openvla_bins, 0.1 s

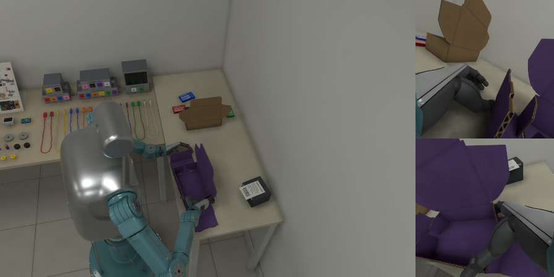R -60 296 1744, -38 -31 87, 91 1 41, 96, tips 17 -35 109, 22 127 109, 4 127 110. L -109 94 1934, 83 54 10, -43 75 -50, 39, tips 15 -23 124, 21 -76 125, 4 -77 125. Base. Camera 2387, 6 -63 -78

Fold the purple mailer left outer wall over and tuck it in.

128 128 128 128 128 128 255 128 128 128 128 128 128 128 128 128 127 128 123 125 131 132 128 128 129 128 128 128 128 128 128 128 128 128 128
